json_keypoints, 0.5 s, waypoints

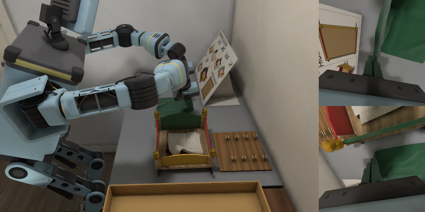R 630 -90 856, 24 -5 -97, -94 22 -25, 2. L 681 139 848, 27 7 -96, -94 24 -24, 2. Base. Camera 351 -964 1527, 12 81 -58, 98 -20 -7
{"right": {"points": [601.2, -83.1, 972.4, 640.2, -92.0, 858.7, 619.6, -87.3, 853.4]}, "left": {"points": [648.7, 131.1, 963.1, 670.6, 141.8, 845.2, 691.0, 136.6, 850.5]}, "base": [0.0, 0.0, 0.000]}

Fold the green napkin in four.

{"right": {"points": [562.8, -74.5, 970.7, 607.6, -84.7, 859.1, 585.0, -79.6, 852.2]}, "left": {"points": [613.5, 140.1, 962.2, 640.6, 148.3, 845.2, 659.1, 143.4, 850.9]}}
